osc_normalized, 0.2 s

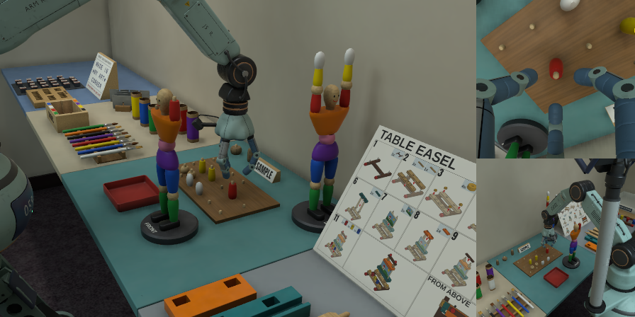R 539 105 92, -2 -1 -100, 67 74 -1, 46, tips 0 -31 147, 27 16 147, -27 16 147. Base. Camera 318 -963 593, 20 90 -40, 98 -20 2

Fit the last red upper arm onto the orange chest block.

[0.002, 0.003, -0.046, 0.000, 0.000, 0.000, 0.35, 0.000, 0.000, 0.000, 0.000, 0.000, 0.000, 0.000, 0.000, 0.000, 0.000, 0.000, 0.000]
